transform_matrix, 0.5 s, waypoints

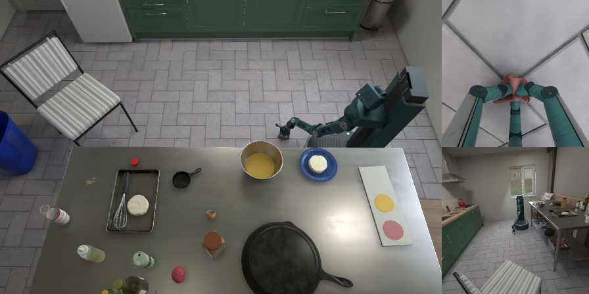R 411 -232 13, 1 0 -100, -89 -46 -1, 5, tips 0 -12 149, 7 4 147, -12 7 147. Base. Camera 727 1158 2306, 9 -47 -88, -99 -14 -2
matrix: 0.457 -0.890 0.010 0.411 -0.890 -0.457 0.001 -0.232 0.004 -0.009 -1.000 0.013; gripper: 0.005; thumb: 0.000 -0.012 0.149; index: 0.007 0.004 0.147; middle: -0.012 0.007 0.147
base: 0.000 0.000 0.000

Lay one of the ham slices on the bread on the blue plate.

matrix: 0.456 -0.890 0.000 0.408 -0.890 -0.456 -0.002 -0.232 0.002 0.000 -1.000 0.014; gripper: 0.000; thumb: 0.000 0.001 0.143; index: -0.006 -0.003 0.140; middle: -0.001 0.001 0.141
